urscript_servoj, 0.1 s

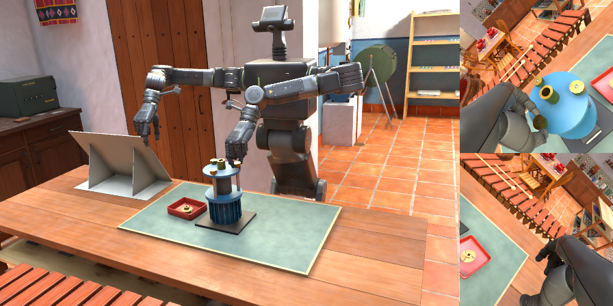R joints 106 62 -101 99 79 -59 33, 533 -309 1115, 0 0 -100, 99 15 0, 40, tips 15 9 125, 15 84 126, 6 43 74, -10 40 66, -22 39 59. L joints 101 27 -104 97 64 -63 69, 537 48 1069, 0 0 -100, -98 18 0, 12, tips 16 -28 124, 15 -67 125, 7 -43 66, -10 -41 58, -22 -41 53. Torso joints 376. Base. Camera 1573 611 1519, -82 -47 -33, -47 88 -7
servoj([1.8440, 1.0852, -1.7604, 1.7333, 1.3710, -1.0354, 0.5732]) # right
rq_move(149) # right
set_thumb([0.015, 0.009, 0.125]) # right
set_index([0.015, 0.084, 0.126]) # right
set_middle([0.006, 0.043, 0.074]) # right
set_ring([-0.010, 0.040, 0.066]) # right
set_little([-0.022, 0.039, 0.059]) # right
servoj([1.7686, 0.4681, -1.8072, 1.6953, 1.1242, -1.1029, 1.2047]) # left
rq_move(224) # left
set_thumb([0.016, -0.028, 0.124]) # left
set_index([0.015, -0.067, 0.125]) # left
set_middle([0.007, -0.043, 0.066]) # left
set_ring([-0.010, -0.041, 0.058]) # left
set_little([-0.022, -0.041, 0.053]) # left
set_torso([0.376])
set_base([0.000, 0.000, 0.0000])

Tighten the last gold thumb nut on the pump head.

rq_move(151) # right
set_thumb([0.015, 0.009, 0.124]) # right
set_index([0.015, 0.085, 0.126]) # right
set_ring([-0.010, 0.040, 0.065]) # right
set_little([-0.021, 0.040, 0.059]) # right
servoj([1.7796, 0.3178, -1.8187, 1.6178, 1.1092, -1.4222, 1.6905]) # left
rq_move(222) # left
set_index([0.015, -0.066, 0.125]) # left
set_base([0.000, 0.000, 0.0003])
